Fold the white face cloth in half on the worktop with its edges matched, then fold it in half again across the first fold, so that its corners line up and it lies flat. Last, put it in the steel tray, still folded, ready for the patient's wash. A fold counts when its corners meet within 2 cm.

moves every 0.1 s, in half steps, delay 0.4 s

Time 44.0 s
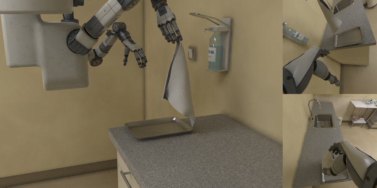C515 R540522583549586514493520402065t515507624i521587625m504587625r488588622l473589609e488484544 L488566661500600500422500562096t515512623i521394624m504394625r487393622l472396602e429563704

hold
hold
hold
hold
hold
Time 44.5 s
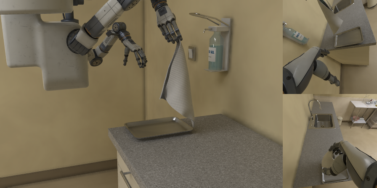C515 R540522583549586514493520402065t515507624i521587625m504587625r488588622l473589609e488484544 L488566661500600500422500562096t515512623i521394624m504394625r487393622l472396602e429563704

Rm500499499
hold
Rm500499500
hold
hold
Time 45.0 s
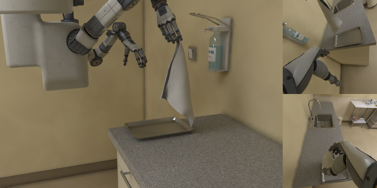C515 R540522583549586514493520402065t515507624i521587625m504587625r488588622l473589609e488484544 L488566661500600500422500562096t515512623i521394624m504394625r487393622l472396602e429563704

hold
hold
hold
hold
Rm501500500
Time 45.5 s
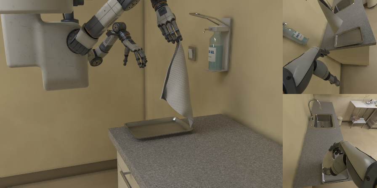C515 R540522583549586514493520402065t515507624i521587625m504587625r488588622l473589609e488484544 L488566661500600500422500562096t515512623i521394624m504394625r487393622l472396602e429563704

hold
hold
hold
hold
hold
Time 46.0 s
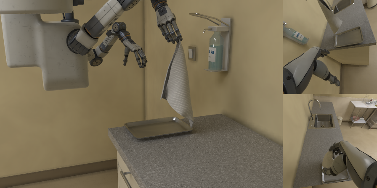C515 R540522583549586514493520402065t515507624i521587625m504587625r488588622l473589609e488484544 L488566661500600500422500562096t515512623i521394624m504394625r487393622l472396602e429563704

hold
hold
hold
hold
hold
Ri500500501m500500501
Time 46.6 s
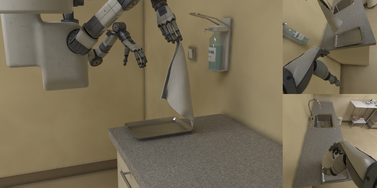C515 R540522583549586514493520402065t515507624i521587625m504587625r488588622l473589609e488484544 L488566661500600500422500562096t515512623i521394624m504394625r487393622l472396602e429563704

hold
hold
hold
Ri499500499m500499499
hold
Rm500500499
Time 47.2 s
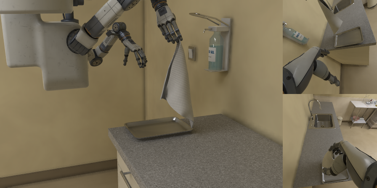C515 R540522583549586514493520402066t515507624i521587626m504587626r488588622l473589609e488484544 L488566661500600500422500562096t515512623i521394624m504394625r487393622l472396602e429563704

hold
hold
hold
Rm501500500
Ri500499500
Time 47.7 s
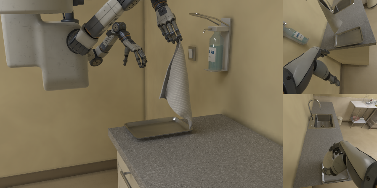C515 R540522583549586514493520402065t515507624i521587625m504587625r488588622l473589609e488484544 L488566661500600500422500562096t515512623i521394624m504394625r487393622l472396602e429563704

hold
hold
Rm501500501
hold
hold
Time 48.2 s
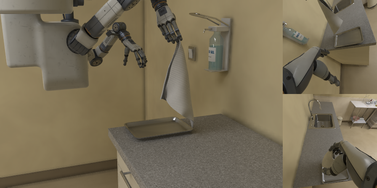C515 R540522583549586514493520402065t515507624i521587625m504587625r488588622l473589609e488484544 L488566661500600500422500562096t515512623i521394624m504394625r487393622l472396602e429563704

hold
hold
hold
hold
Rm500500499
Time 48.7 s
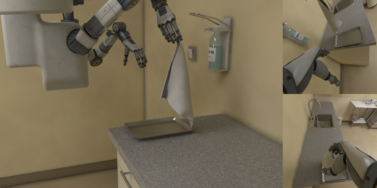C515 R540522583549586514493520402065t515507624i521587625m504587626r488588622l473589609e488484544 L488566661500600500422500562096t515512623i521394624m504394625r487393622l472396602e429563704

hold
hold
hold
hold
hold
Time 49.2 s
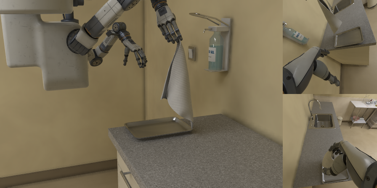C515 R540522583549586514493520402065t515507624i521587625m504587625r488588622l473589609e488484544 L488566661500600500422500562096t515512623i521394624m504394625r487393622l472396602e429563704

hold
hold
Ri499500500
hold
Rm500501501
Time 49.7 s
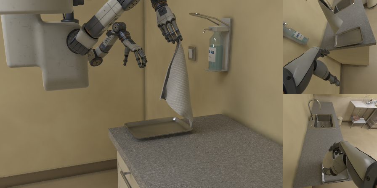C515 R540522583549586514493520402065t515507624i521587625m504587625r488588622l473589609e488484544 L488566661500600500422500562096t515512623i521394624m504394625r487393622l472396602e429563704

hold
hold
hold
hold
hold
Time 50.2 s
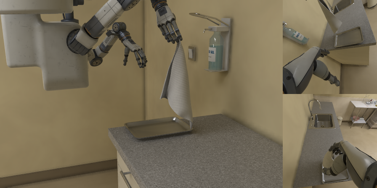C515 R540522583549586514493520402065t515507624i521587625m504587625r488588622l473589609e488484544 L488566661500600500422500562096t515512623i521394624m504394625r487393622l472396602e429563704

Ri501500500m501500500
Rm501500499
hold
Ri499500500m500499499
hold
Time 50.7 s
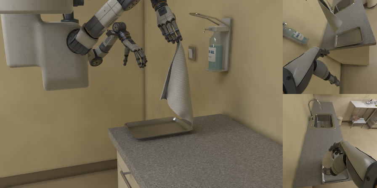C515 R540522583549586514493520402065t515507624i521587625m504587626r488588622l473589609e488484544 L488566661500600500422500562096t515512623i521394624m504394625r487393622l472396602e429563704

hold
hold
Rm500500501
hold
hold
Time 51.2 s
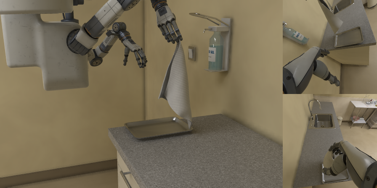C515 R540522583549586514493520402065t515507624i521587625m504587625r488588622l473589609e488484544 L488566661500600500422500562096t515512623i521394624m504394625r487393622l472396602e429563704

hold
hold
Rm501499500
hold
hold
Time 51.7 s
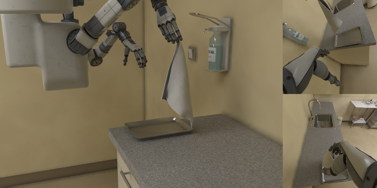C515 R540522583549586514493520402065t515507624i521587625m504587626r488588622l473589609e488484544 L488566661500600500422500562096t515512623i521394624m504394625r487393622l472396602e429563704

hold
Rm501500499
hold
hold
hold
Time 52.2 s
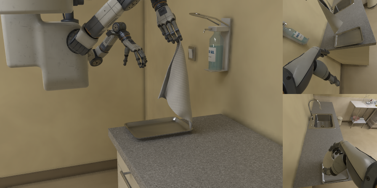C515 R540522583549586514493520402065t515507624i521587625m504587626r488588622l473589609e488484544 L488566661500600500422500562096t515512623i521394624m504394625r487393622l472396602e429563704

hold
Rm500499500
hold
hold
hold
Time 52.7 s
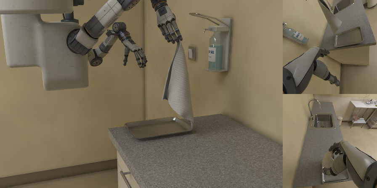C515 R540522583549586514493520402065t515507624i521587625m504587625r488588622l473589609e488484544 L488566661500600500422500562096t515512623i521394624m504394625r487393622l472396602e429563704

hold
hold
hold
Rm500500501
Ri499500499
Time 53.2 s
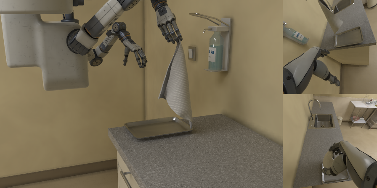C515 R540522583549586514493520402065t515507624i521587625m504587625r488588622l473589609e488484544 L488566661500600500422500562096t515512623i521394624m504394625r487393622l472396602e429563704

hold
hold
Rm501500500
hold
Ri500500501
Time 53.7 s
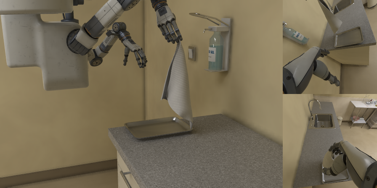C515 R540522583549586514493520402065t515507624i521587625m504587626r488588622l473589609e488484544 L488566661500600500422500562096t515512623i521394624m504394625r487393622l472396602e429563704

hold
hold
Rm501499499
hold
hold
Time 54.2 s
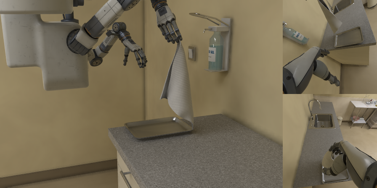C515 R540522583549586514493520402065t515507624i521587625m504587626r488588622l473589609e488484544 L488566661500600500422500562096t515512623i521394624m504394625r487393622l472396602e429563704

hold
hold
hold
hold
hold
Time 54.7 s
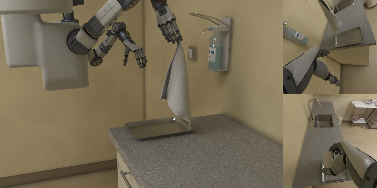C515 R540522583549586514493520402065t515507624i521587626m504587625r488588622l473589609e488484544 L488566661500600500422500562096t515512623i521394624m504394625r487393622l472396602e429563704

hold
Ri500501500
hold
Rm500501500
Le493488510
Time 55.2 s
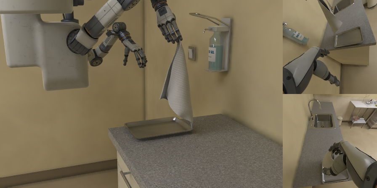C515 R540522583549586514493520402065t515507624i521587626m504587625r488588622l473589609e488484544 L488566661500600500422500562096t515512623i521394624m504394625r487393622l472396602e429563704

Le484468525
Rm500499500 Le478456531
Ri499500499 Le476454530
Le477450529
Le480454523
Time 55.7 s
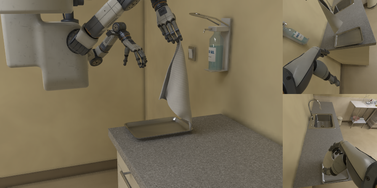C515 R540522583549586514493520402066t515507624i521587626m504587625r488588622l473589609e488484544 L488566661500600500422500562096t515512623i521394624m504394625r487393622l472396602e427559707

Ri499500500 Le482456520
L500502492501500498500t500492501i500507501m500508500r500508500l500506503e493468510
L503506468506504493500t500489501i500512501m500512500r500512500l500509505e517490499
L506510439510508488500t500486501i500514501m500512500r500512500e544508486
Ri500499501 L508512417515510486500t500488500i500511500m500512500r500512500l501506503
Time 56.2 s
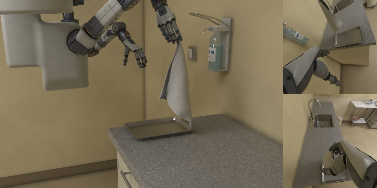C515 R540522583549586514492520402065t515507624i521587625m504587625r488588622l473589609e488484544 L488566661501600500422500562096t515512623i521394624m504394625r487393622l472396602e422547714

L512512405518510482500t500488500i500511500m500512500r500512500l501509503
Rm501500500 L512512403516512480500t500489500i500510500m500512500r500512500l500511502
L511514401516512480500t500492500i500503500m500501500r500505500l500507501
L510516398518512480500t500501500i500501500m500501500l500503499e593510426
L511516401518512480500t500495499i500504499m500503499r500502500l500502499e586496421
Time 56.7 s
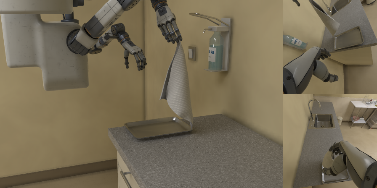C515 R540522583549586514492520402065t515507624i521587625m504587625r488588622l473589609e488484544 L490569647510599510426501567068t515495624i521412626m504411625r488411622l472406608e436548709

L512516403519512479500t501480497i500513499m500509499r500502500l500502500
L511516407519512479500t500498500i500501500m500501500
R500500500i500500499 L513514408519514479500t500506501m500499501
L517516409517514478500
Rm501500501 L523518409515512479500
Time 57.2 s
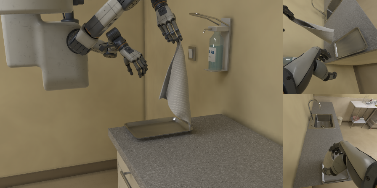C515 R540522583549586514492520402065t515507624i521587626m504587625r488588622l473589609e488484544 L493572622527593523433501574053t515487624i521419625m504418625r488419622l473417609e456550693

L528520408512512481500
L532520407510512480500
L535522410510512480500e511490420
L533520418510512480500
Rm500501499 L531518426510512480500
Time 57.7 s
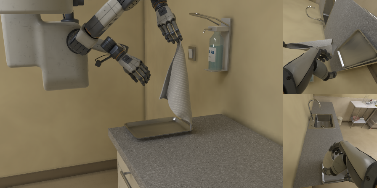C515 R540522583549586514492520402065t515507624i521587625m504587626r488588622l473589609e488484544 L500577595550579535443500582050t515485625i521421625m504420626r488420622l473418609e472549662

L526516441509510484500
Ri499500501 L519512458505508489500e500486465
L510506480e503484484
hold
hold
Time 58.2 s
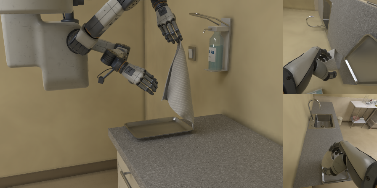C515 R540522583549586514492520402065t515507624i521587625m504587626r488588622l473589609e488484544 L509581572567564537451500587050t515486625i521421625m504420626r488420622l473418609e473547642

Rm500499500
hold
hold
Rm501500500
Ri500500499
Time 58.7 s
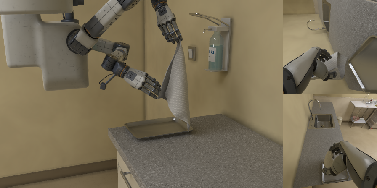C515 R540522583549586514493520402066t515507624i521587626m504588625r488588622l473589609e488484544 L511582569570561536454500589050t515486625i521421625m504420626r488420622l473418609e473545640

hold
hold
hold
hold
hold
